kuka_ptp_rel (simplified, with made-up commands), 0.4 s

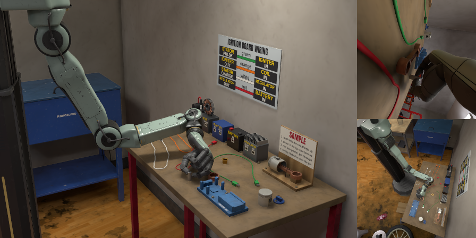R joints -3 18 84 -70 -106 16, 514 -188 22, -66 -55 -52, 61 -79 5, 3, tips 22 40 129, 24 72 131, 8 53 82, -13 50 73. Torso joints 564. Base. Camera 217 -1505 734, 18 92 -35, 98 -19 0

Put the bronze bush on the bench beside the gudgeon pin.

GRIP(13.0)
SET_thumb({thumb_x -0.1, thumb_y -3.9, thumb_z -0.1})
SET_index({index_x -0.2, index_y 4.8, index_z -1.0})
SET_middle({middle_x 0.0, middle_y -0.2, middle_z 5.5})
SET_ring({ring_x 0.1, ring_y -0.5, ring_z 5.1})
